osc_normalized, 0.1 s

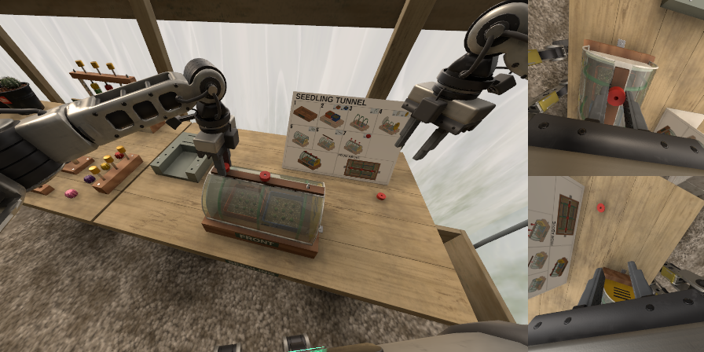R 401 -371 285, 0 0 -100, -97 -25 0, 38. L 461 61 210, 0 0 -100, 94 -35 0, 25. Base. Head -6 47. Camera 119 -8 532, 68 -7 -73, -10 -99 0

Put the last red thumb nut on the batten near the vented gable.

[0.013, -0.033, -0.058, 0.000, 0.000, 0.097, 0.30, 0.000, 0.000, 0.000, 0.000, 0.000, 0.000, 1.00, 0.000, 0.000, 0.000, 0.000, 0.000]
